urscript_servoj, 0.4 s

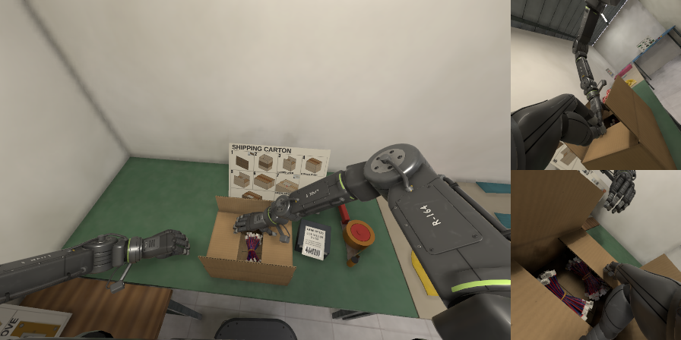R joints 80 14 -139 85 -21 5 98, 419 10 903, -1 2 -100, 7 100 2, 81, tips 12 -31 88, 18 110 89, 3 111 91, -11 111 88, -26 105 69. L joints 20 78 -71 109 -5 33 44, 323 212 997, 17 -51 -84, -25 80 -54, 0, tips 13 -42 102, 18 -41 105, 5 -41 104, -10 -42 102, -23 -44 92. Torso joints 917. Base. Camera 129 3 1586, 66 1 -75, 2 -100 0
servoj([1.4034, 0.2383, -2.4187, 1.4797, -0.3749, 0.0835, 1.7115]) # right
rq_move(0) # right
set_thumb([0.012, -0.031, 0.088]) # right
set_index([0.018, 0.110, 0.089]) # right
set_middle([0.003, 0.111, 0.091]) # right
set_ring([-0.011, 0.111, 0.088]) # right
set_little([-0.026, 0.105, 0.069]) # right
servoj([0.3469, 1.3658, -1.2417, 1.9103, -0.0930, 0.5700, 0.7700]) # left
rq_move(255) # left
set_thumb([0.013, -0.042, 0.102]) # left
set_index([0.018, -0.041, 0.105]) # left
set_middle([0.005, -0.041, 0.104]) # left
set_ring([-0.010, -0.042, 0.102]) # left
set_little([-0.023, -0.044, 0.092]) # left
set_torso([0.917])
set_base([0.000, 0.000, 0.0000])

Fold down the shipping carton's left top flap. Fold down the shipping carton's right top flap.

servoj([1.3967, 0.2406, -2.4143, 1.4734, -0.3765, 0.0879, 1.7086]) # right
set_thumb([0.012, -0.031, 0.089]) # right
set_middle([0.003, 0.110, 0.092]) # right
set_ring([-0.010, 0.111, 0.087]) # right
set_little([-0.026, 0.105, 0.070]) # right
servoj([-0.0310, 1.4154, -1.1414, 2.2012, 0.5262, 0.3437, -0.0016]) # left
set_thumb([0.018, -0.069, 0.084]) # left
set_index([0.015, -0.022, 0.095]) # left
set_middle([0.004, -0.033, 0.099]) # left
set_ring([-0.010, -0.043, 0.102]) # left
set_little([-0.023, -0.043, 0.092]) # left
